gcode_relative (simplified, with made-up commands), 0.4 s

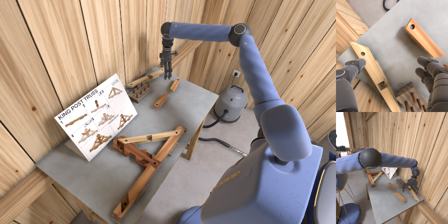R 917 -488 90, -2 1 -100, -82 57 2, 123, tips 0 -75 177, 15 70 178, -15 71 178. Base. Camera 191 523 1024, 36 -56 -74, -78 -62 10

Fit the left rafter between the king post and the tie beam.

G91 G1 X8.4 Y9.9 Z2.2 A-1.4 B-1.4 C2.7 S95.6
M100 (thumb) 0.0 10.3 -0.1
M100 (index) 0.0 -14.0 -0.1
M100 (middle) 0.0 -15.0 -0.2
